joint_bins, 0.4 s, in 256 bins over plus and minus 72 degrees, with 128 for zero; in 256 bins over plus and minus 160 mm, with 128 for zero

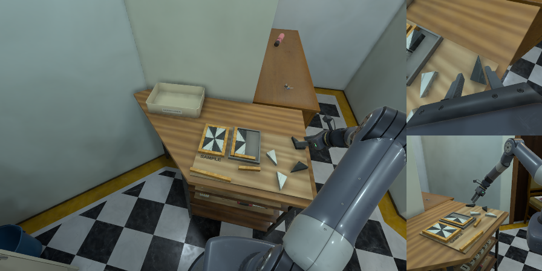R joints 33 65 62 -130 -53 -106, 646 -213 66, 48 43 -77, 67 -75 0, 51. Torso joints 528. Base. Camera 18 165 750, 65 11 -76, 16 -99 0

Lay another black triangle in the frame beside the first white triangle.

128 131 127 129 129 126 119 128 128 128 128
